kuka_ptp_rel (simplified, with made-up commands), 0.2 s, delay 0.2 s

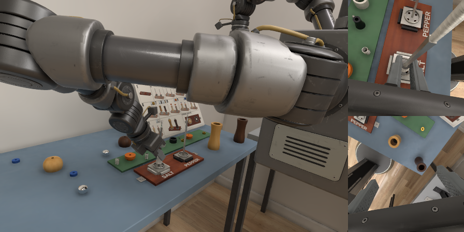R joints 151 28 -123 109 -74 49 -63, 440 -238 384, 0 0 -100, 71 -71 0, 110. L joints 97 49 -121 120 -28 7 -111, 444 155 63, 1 -65 -76, -100 -2 0, 15. Torso joints 729. Camera -19 605 392, 65 -71 -28, -72 -69 9

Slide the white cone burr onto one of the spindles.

R: PTP_REL {A1 0.03, A2 -0.02, A3 0.04, A4 0.03, A5 0.00, A6 0.02, A7 0.06}
L: PTP_REL {A1 0.01, A2 0.05, A3 0.00, A4 0.04, A5 0.00, A6 -0.01, A7 -0.02}
L: GRIP(9.5)
